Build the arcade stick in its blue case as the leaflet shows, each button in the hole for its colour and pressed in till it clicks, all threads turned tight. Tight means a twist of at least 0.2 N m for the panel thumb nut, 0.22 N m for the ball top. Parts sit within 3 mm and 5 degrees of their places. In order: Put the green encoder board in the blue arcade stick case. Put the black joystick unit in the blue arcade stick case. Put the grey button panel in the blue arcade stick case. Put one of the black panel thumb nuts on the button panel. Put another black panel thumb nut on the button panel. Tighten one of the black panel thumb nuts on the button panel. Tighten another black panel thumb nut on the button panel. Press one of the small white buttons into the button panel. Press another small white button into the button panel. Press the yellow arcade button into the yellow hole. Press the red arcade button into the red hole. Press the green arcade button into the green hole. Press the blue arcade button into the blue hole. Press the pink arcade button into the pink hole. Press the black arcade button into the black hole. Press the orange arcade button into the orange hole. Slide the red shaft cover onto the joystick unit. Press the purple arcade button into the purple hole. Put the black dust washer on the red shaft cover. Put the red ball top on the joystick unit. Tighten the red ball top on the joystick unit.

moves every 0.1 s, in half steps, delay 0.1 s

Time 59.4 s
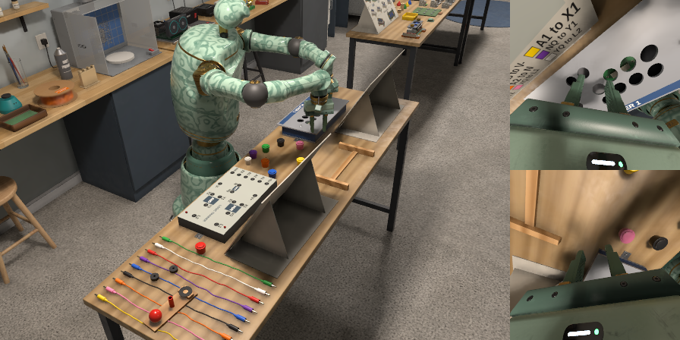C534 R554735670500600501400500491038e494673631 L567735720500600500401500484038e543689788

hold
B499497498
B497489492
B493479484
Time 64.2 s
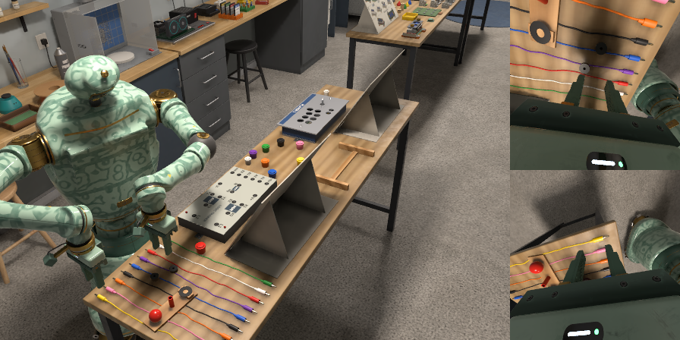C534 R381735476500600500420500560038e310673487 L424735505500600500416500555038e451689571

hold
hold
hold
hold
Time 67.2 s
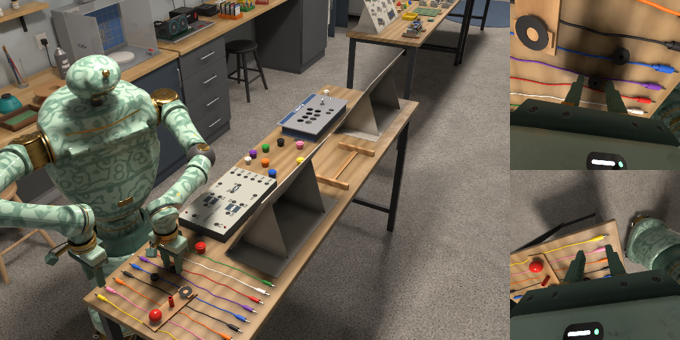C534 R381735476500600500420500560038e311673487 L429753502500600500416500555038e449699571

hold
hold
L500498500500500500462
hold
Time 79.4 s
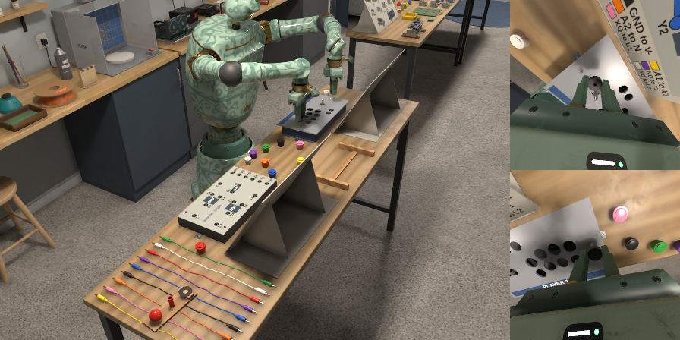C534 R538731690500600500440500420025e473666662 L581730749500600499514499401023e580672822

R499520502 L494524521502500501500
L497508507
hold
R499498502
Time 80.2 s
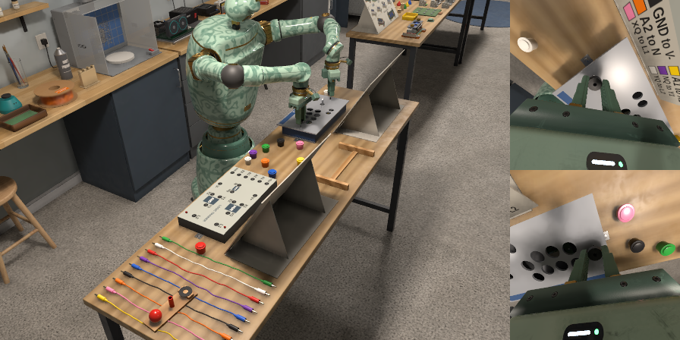C534 R538735691500600500440500420025e474668662 L580735755500600500514500401023e581674827

R503510503 L497512501
R502512501 L499514502
R500510500 L499510502
R497510501 L497510501
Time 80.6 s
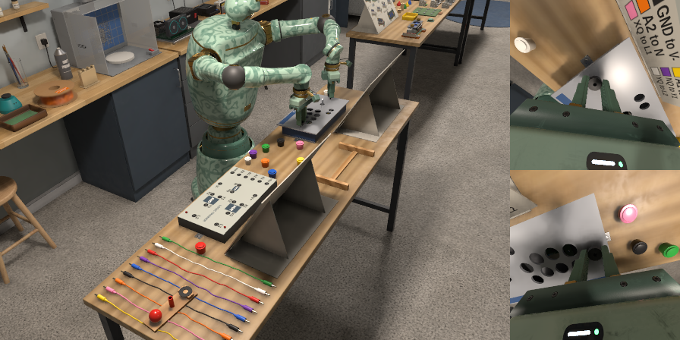C534 R539737691500600500440500420025e474669662 L580737755500600500514500401023e581676827

R497510501 L497510501
hold
hold
R499502502500506500500 L497500501500508500500
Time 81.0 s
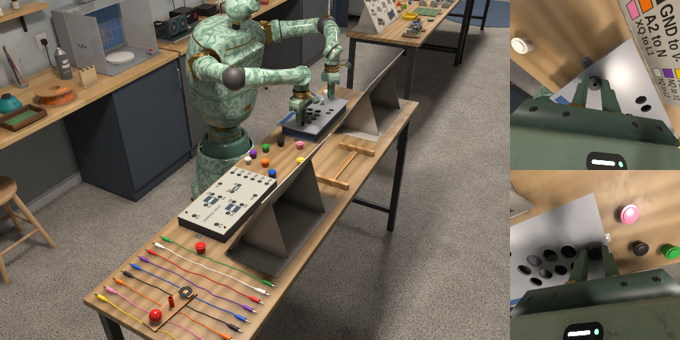C534 R539739691500600500440500420025e474670662 L580739755500600500514500401023e581677827

R499502502500546500500 L497502501500546500500
R499502502500588500500 L497502501499588502500
R499502502500608500500 L497502501499608502500
R499502502500610500500 L497502501500612500500
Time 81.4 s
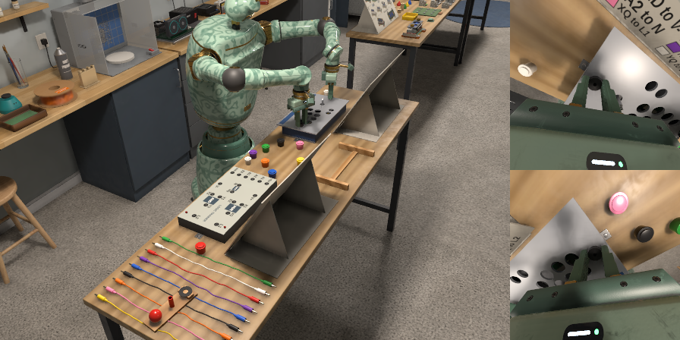C534 R539739691500600500412500452025e475671661 L580739755500600500471500404023e581679827

R499502502500612500500 L497502501500612500500
R499502502502614501500 L497502501499612502500
R499502502503612499500 L497502501499612502500
R499502502501612498500 L497502501499612502500
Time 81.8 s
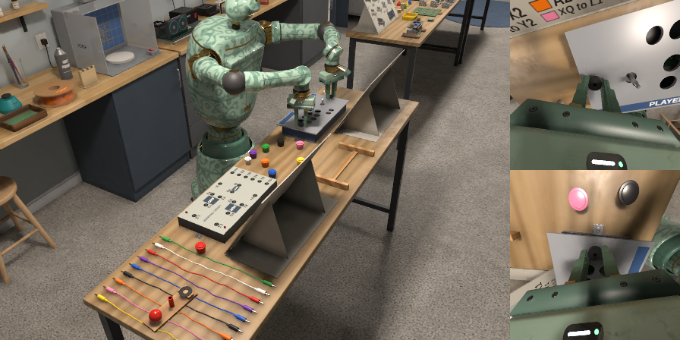C534 R539739691500600500405500533025e474674661 L580739755500600500410500456023e581685827

R499502502500614500500 L497502501499614502500
R499502502500612500500 L497502501499612502500
R499502502500612500500 L497502501499614502500
R499502502500614500500 L497502501497614501500
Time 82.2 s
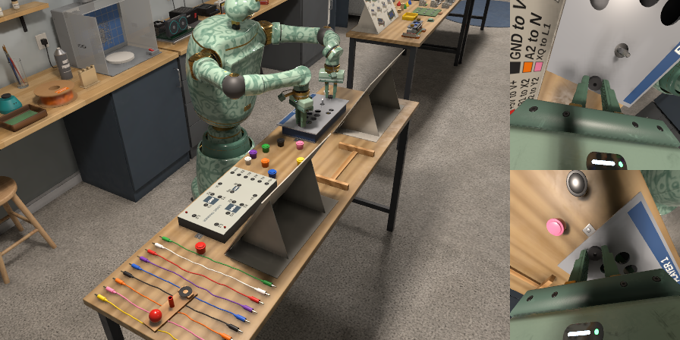C534 R538739691500600500460500592025e474678660 L579739755500600500407500537023e581690827

R499502502500614500500 L497502501497612501500
R499502502500612500500 L497502501499612502500
R499502502501612498500 L497502501500614500500
R499502502501612498500 L497502501499612502500
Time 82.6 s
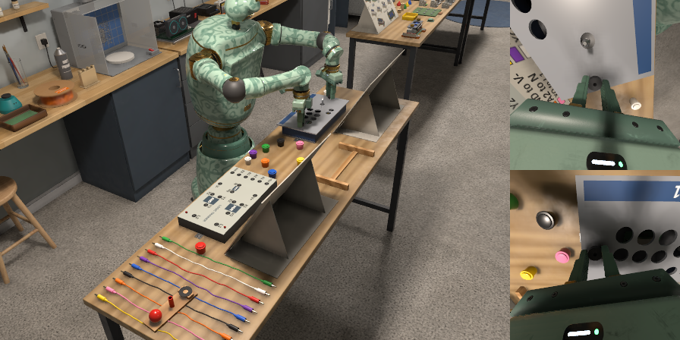C534 R538739691500600499541501591025e474682660 L579739755500600500465500594023e580696826

R499502502502612501500 L497502501499612502500
R499502502502612501500 L497502501497612501500
R499502502500614500500 L497502501497614501500
R499502502500612500500 L497502501497612501500
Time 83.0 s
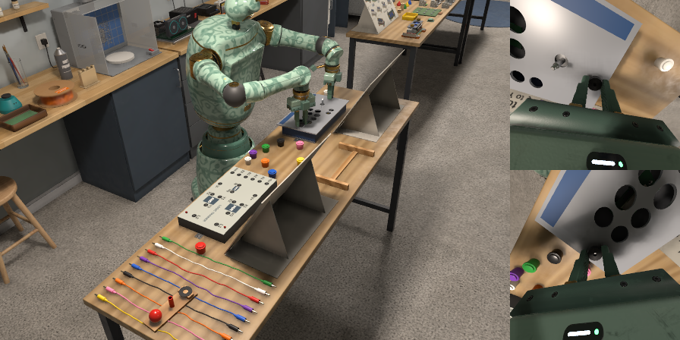C534 R539739691500600500595500531025e474686660 L579739755500600500545500589023e579702825

R499502502502612501500 L497502501497612501500
R499502502502614501500 L497502501497614501500
R499502502500614500500 L497502501499614502500
R497502501500612500500 L497500501499612502500
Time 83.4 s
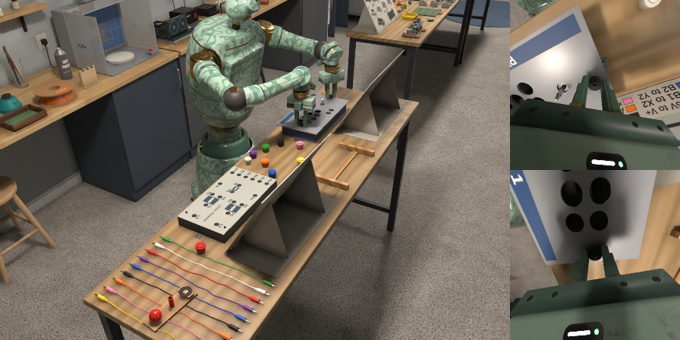C534 R539739691500600500587500451025e474691661 L580739755500600500596499527023e577708823

R497502501500612500500 L497502501499612502500
R497502503500604500500 L497502501497604501500
R497502503500566500500 L497502501499566502500
R497502503500526500500 L497502501499526502500
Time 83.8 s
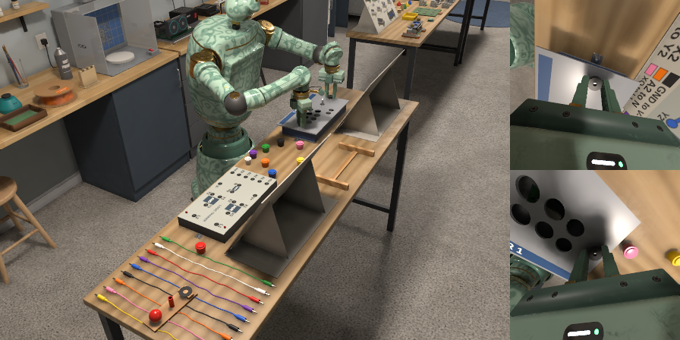C534 R539739691500600499529499404025e475697661 L580739755501600500588500453023e575713821

hold
R497502503502500501500
hold
hold
R499498502500500500500 L499498502500500500500
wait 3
R497500501500452500510 L497500501502452501511e514466514
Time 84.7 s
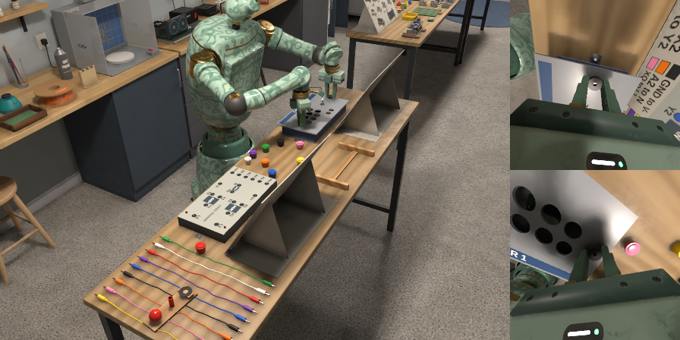C534 R539739691500600499524499403025e475697662 L580739755500600500585500448023e575714821

R497502503500402500509 L497500501502402501500e525436525
R499502504500384500500 L497500501500382500500
R500498500500382500500 L500498500500380500500
R500498500500382500500 L499498502500382500500
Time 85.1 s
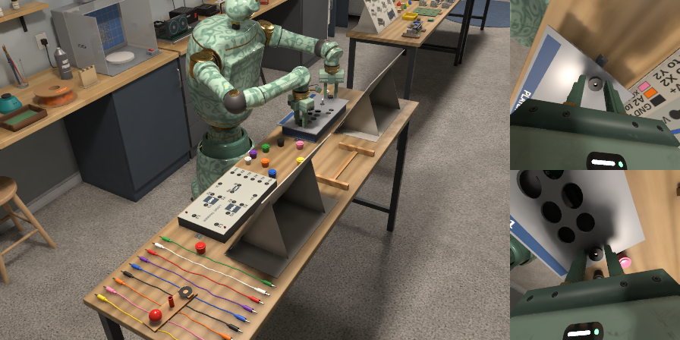C534 R539739691500600500573500431034e474694661 L579739755500600500600500502034e578704824

R498498499500382500500 L499498502500382500500
R498498499500384500500 L500498500500384500500
R500498500500382500500 L500498500500382500500e505476504
R500498500500382500500 L499498502502382501500
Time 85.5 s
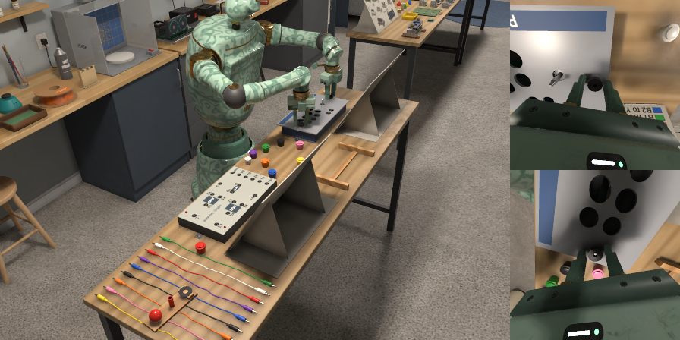C534 R539739691500600500599500512034e474687660 L579739755500600500562500579034e580696826

R499498502500384500500 L499498502502384501500
R497498501501384498500 L500498500501384498500
R497498501501382498500 L498498499501382498500
R500498500498382499500 L498498499502382501500
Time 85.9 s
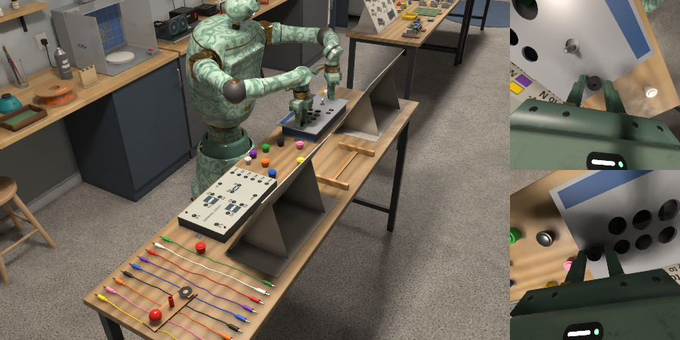C534 R539739691500600500554500584034e474682660 L579739755500600500479500598034e581690827

R500498500498382499500 L499498502502382501500e500476500
R500498500500384500500 L499498502500384500500
R498498499500382500500 L499498502500382500500
R498498499500382500500 L500498500500382500500
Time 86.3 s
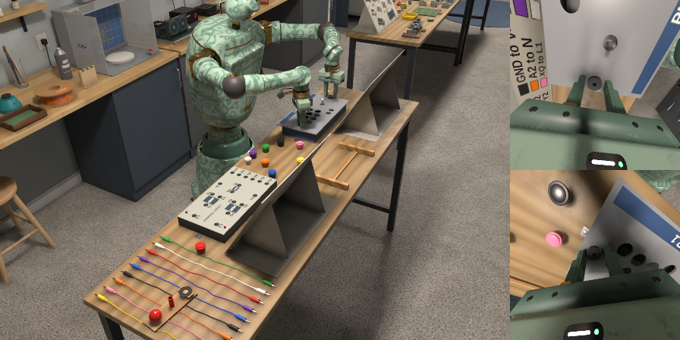C534 R539739691500600499469500595034e474677661 L579739755500600500411500546034e581684827

R500498500500384500500 L500498500500384500500
R499498502500384500500 L497498501502384501500
R499498502500382500500 L497498501502382501500
R500498500500382500500 L500498500500382500500
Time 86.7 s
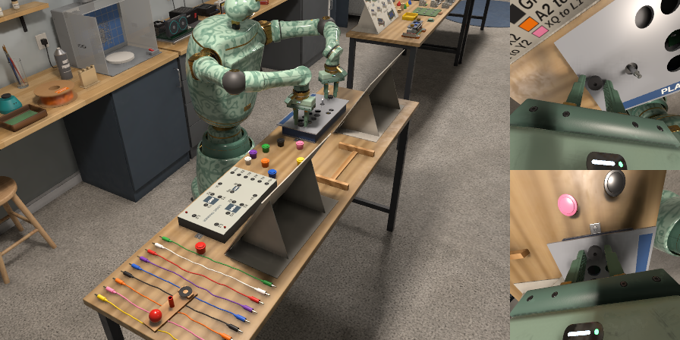C534 R539739691500600500407500537034e474673661 L579739755500600500408500461034e581678827

R500498500500382500500 L500498500500384500500
R499498502500382500500 L499498502500384500500
R497498501500398500466 L497498501500398500466
R498498499500480500500 L498498499500480500500
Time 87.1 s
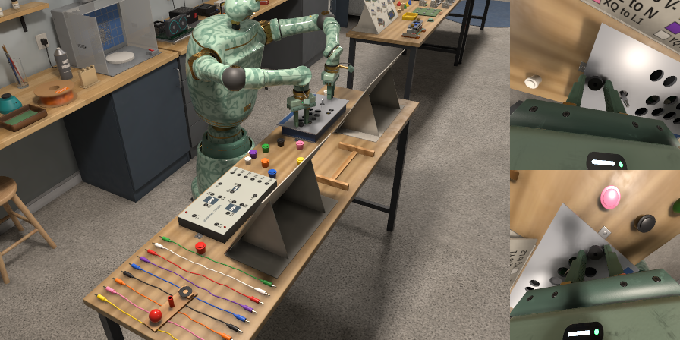C534 R539739691500600500412500452034e475670662 L579739755500600500472500404034e580671826

R498500499500568500500 L499498502500568500500
R500500500500612500500 L499498502500610500500
R500500500500618500500 L499498502500618500500
R500500500500618500500 L500498500500618500500
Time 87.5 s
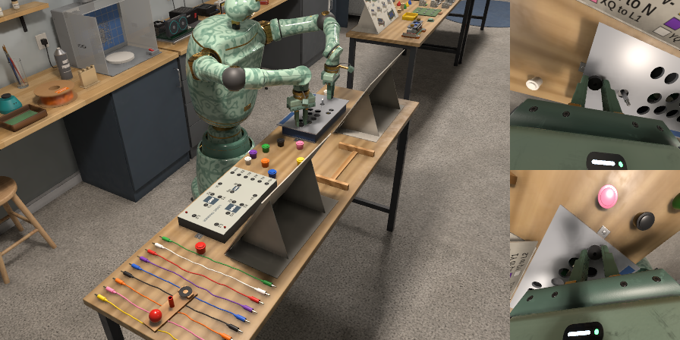C534 R538739691500600500403500476025e474671661 L579739755500600500448500415025e580673826

R500500500500618500500 L500498500500618500500
R500500500500618500500 L500498500497618501500
R499500502500618500500 L499498502497618501500
R497500501500618500500 L497498501498616499500
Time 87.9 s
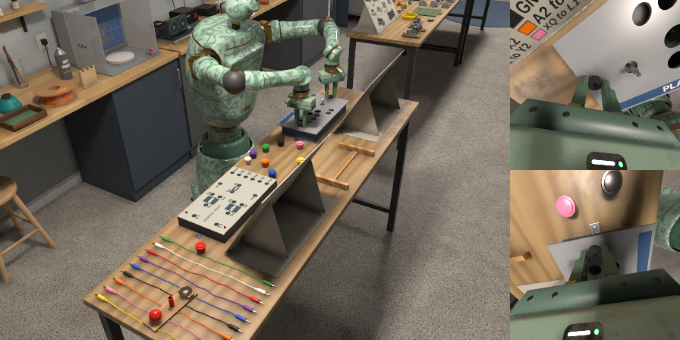C534 R539739691500600500420500560024e475674661 L579739755500600500401500486025e581680827

R497500501500618500500e496530494 L497500501500618500500
R497500501501618498500 L497500501500618500500
R497500501501616498500 L497500501498618499500
R497500503502616501500 L497500501497618501500
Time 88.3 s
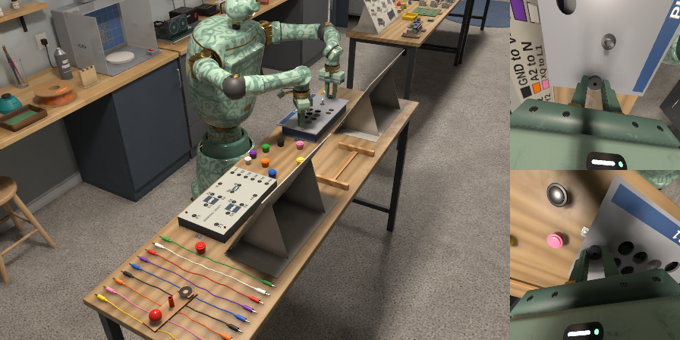C534 R539739691500600499496501600024e474679660 L580739755500600500426500568025e581686827

R497500503502618501500 L497500501499616502500
R499500504502620501500 L497500501500618500500
R499500504502616501500 L497500501498618499500
R499500504500616500500 L497500501497618501500
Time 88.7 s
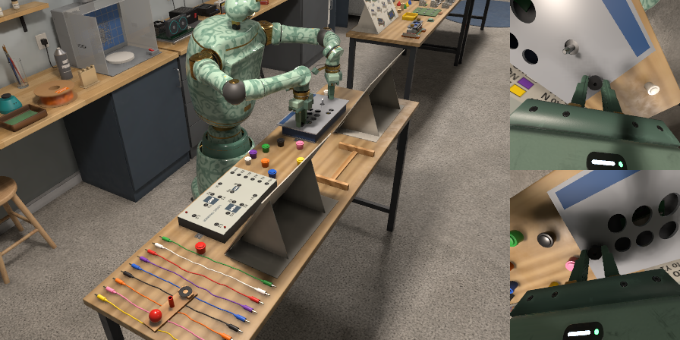C534 R539739691500600500574500567024e474684660 L580739755500600500505500600025e581693827

R498500506500618500500 L497500501497616501500
R498502506500618500500 L497500501497618501500e491538494
R498502506502618501500 L497500501498618499500
R499502504502618501500 L497500503498618499500
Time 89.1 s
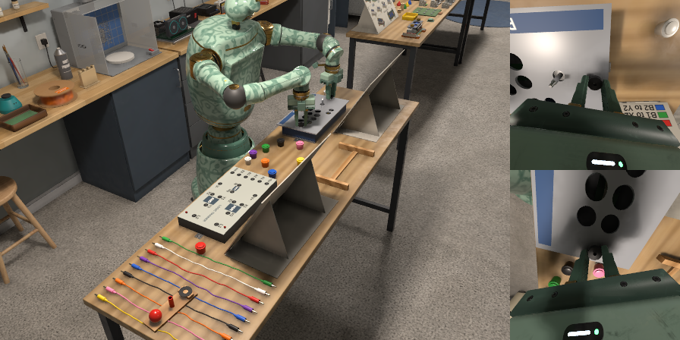C534 R539739691500600499599500486024e474689660 L580739755500600500580500560025e580700826

R499502504500616500500 L497500503499618502500e491538490
R499502504500618500500 L497500501499618502500e493528491
R499502504500610500500 L497500501500610500500
R499502504500568500500 L497500501500568500500
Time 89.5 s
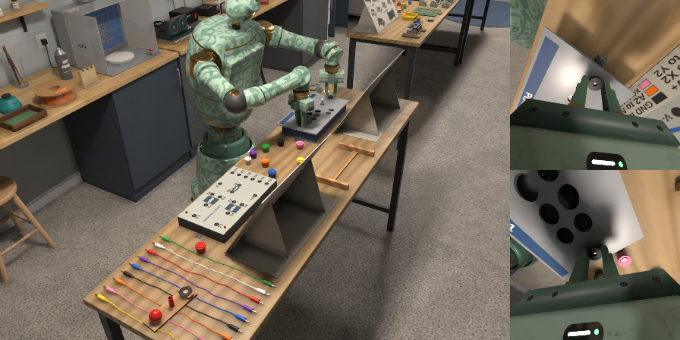C534 R539739691500600499552500415024e475695661 L580739755500600500597500476025e578707824

R499502504500524500500 L497500501499524502500
hold
hold
R499498502500500500500
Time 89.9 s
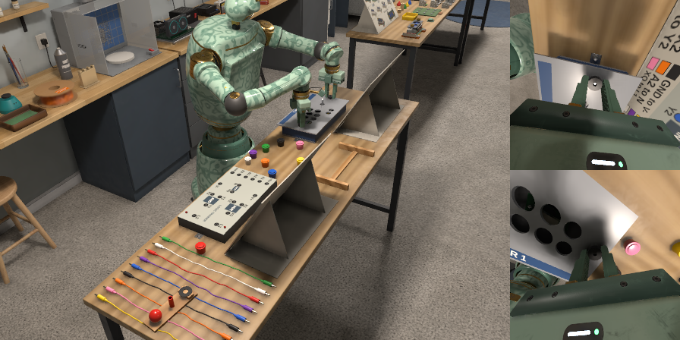C534 R539739691500600499523499403024e475697661 L580739755500600500585500448024e577708823

hold
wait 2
R499500502500450500511 L497500501500450500510
R499500504500400500500 L497500501502402501500
R499500502500382500500 L497500501502382501500
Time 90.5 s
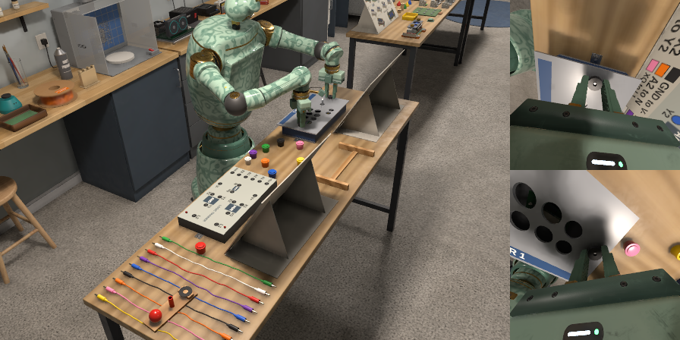C534 R539739691500600500536500407034e475696661 L580739755500600500592500460026e577707824

R500498500500382500500 L500498500500382500500
R498498499501382498500 L499498502500382500500e508470507
R497498501501382498500 L499498502500382500500
R500498500500382500500 L498498499502382501500
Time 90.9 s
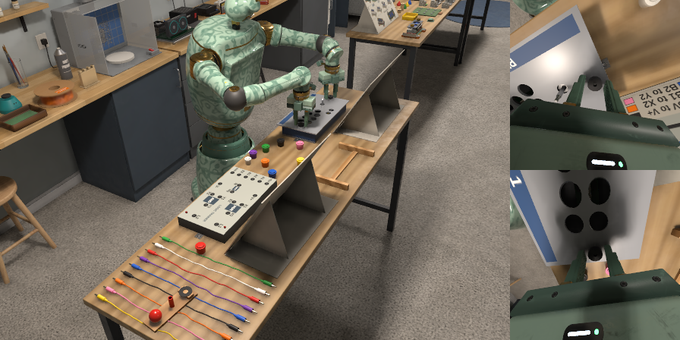C534 R539739691500600500595500468035e474690660 L579739755500600500590500544034e580700826

R500498500500382500500 L500496500502382501500
R499498502500382500500 L499498502500382500500
R498498499498382499500 L499498502501382498500
R500498500498384499500 L500498500503382499500
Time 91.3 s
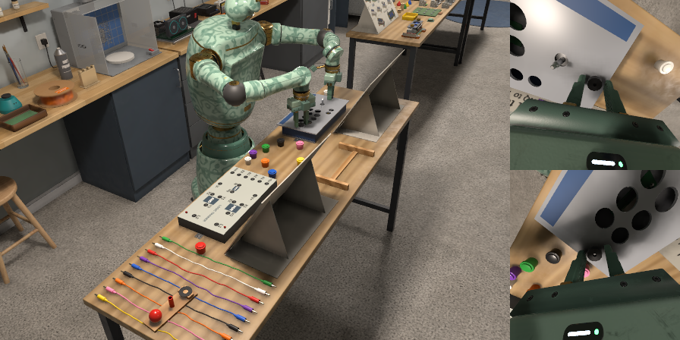C534 R539739691500600500584500554035e474684660 L579739755500600500522500597034e581692827

R500498500500384500500 L500498500502382501500
R500498500502382501500 L498498499500384500500
R499498502501382498500 L499498502500384500500
R497498501501382498500 L499498502500382500500e500478500
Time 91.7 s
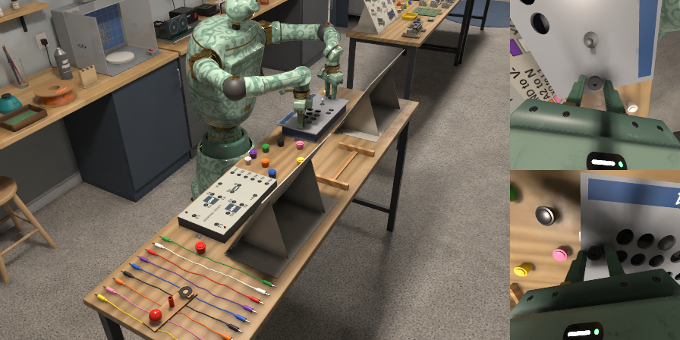C534 R539739691499600500513500599035e474679660 L579739755500600500439500579034e581685827

R498498499500382500500 L497498501500382500500
R500498500500382500500 L498500499502382501500
R500498500500382500500 L500500500502382501500
R498498499498382499500 L500498500502382501500
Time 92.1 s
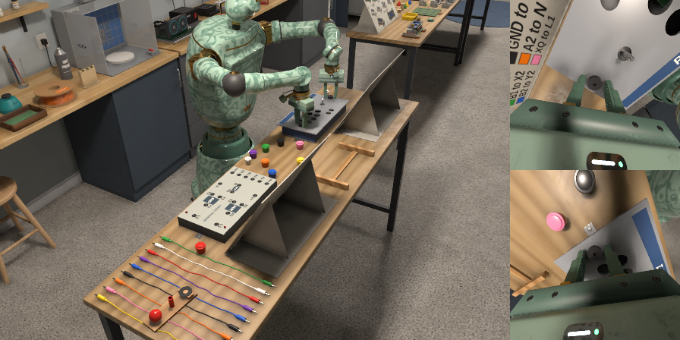C534 R539739691500600500432500573035e474675661 L579739755500600500400500504034e581679827

R499498502498382499500 L499498502500382500500
R499498502500382500500 L497498501500382500500
R497500501500382500500 L497498501500382500500
R500498500500382500500 L498498499502382501500
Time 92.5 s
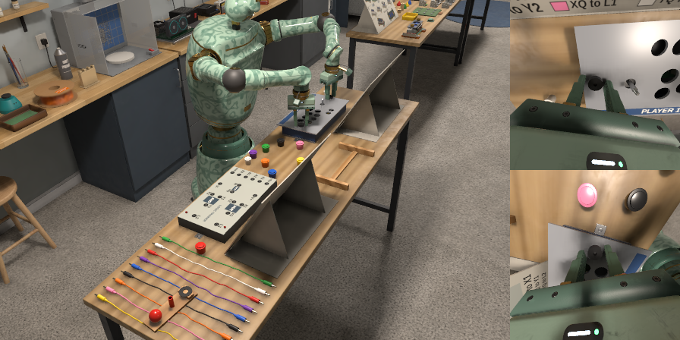C534 R539739691500600500400500494035e475672661 L579739755500600500434500425034e580673826

R500498500500400500466 L500498500502400501466
R500498500500480500500 L500498500500480500500
R498500499500566500500 L499498502498568499500
R500500500500610500500 L499498502498610499500
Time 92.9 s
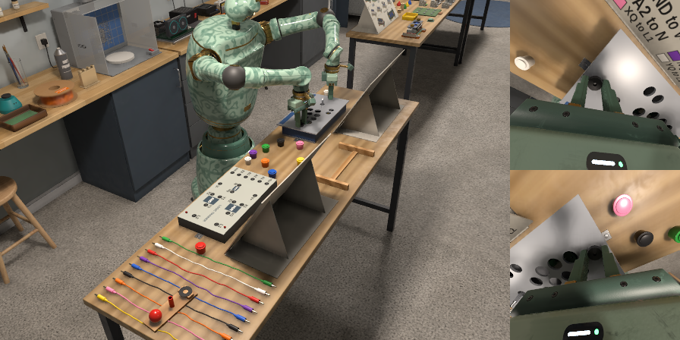C534 R538739691500600500420500440025e475670662 L579739755500600500486500401025e580668825

R500500500500620500500 L499498502500618500500
R500500500500620500500 L499498502500618500500
R499500502500618500500 L499498502497618501500
R499500502500618500500 L499498502497618501500
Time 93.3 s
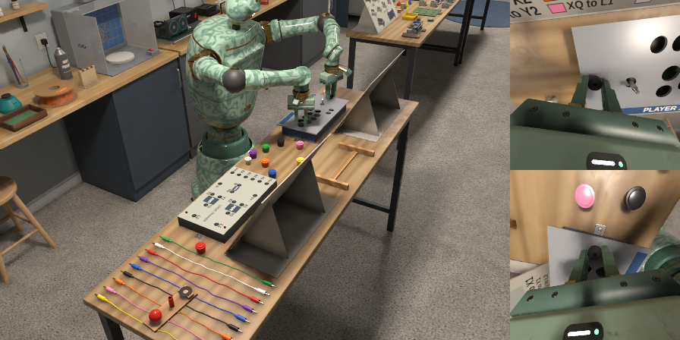C534 R539739691500600500402500520025e475672661 L579739755500600500416500445025e581675827

R499500502500618500500 L497498501500618500500
R499500502500618500500 L497500501500618500500
R499500502501618498500 L497500501500618500500
R499500502501618498500 L497500501497618501500
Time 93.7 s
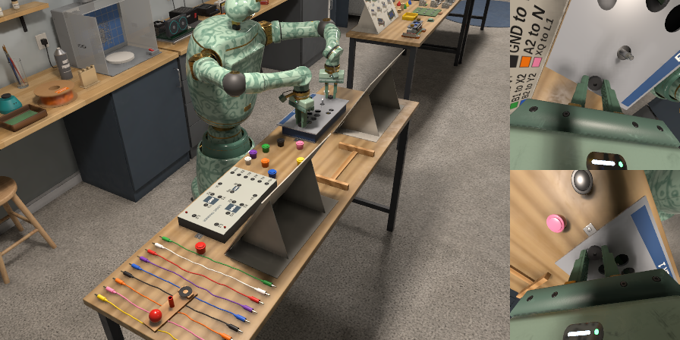C534 R539739691500600499453500588025e475676661 L579739755500600500404500530025e581682827

R499500502500616500500 L497500501497616501500
R499500504502618501500 L497500501498618499500
R499500504502618501500 L497500501498618499500
R499500504501618498500e498532499 L497500501500618500500
